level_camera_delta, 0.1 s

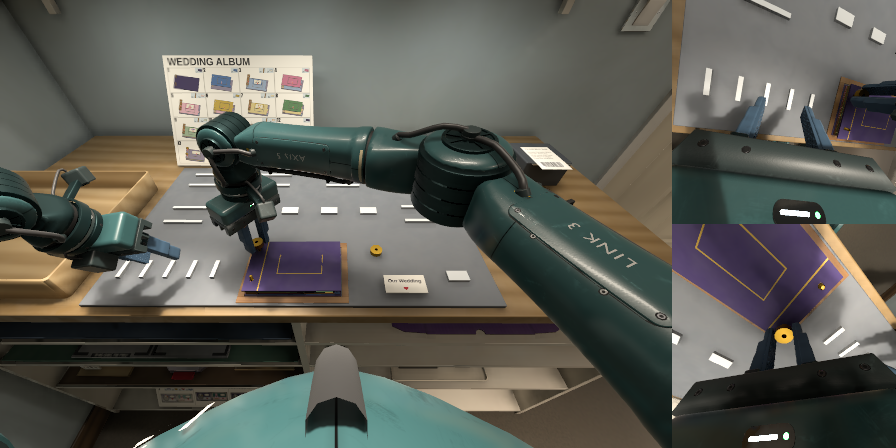R -154 377 344, -1 100 -1, -60 -1 -80, 24. L -311 354 291, 18 89 42, 98 -20 -1, 50. Base. Head 0 44. Camera 433, 0 69 72, 100 0 0

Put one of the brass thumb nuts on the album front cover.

R498493502500500500494 L500500500 B500500500 E499500
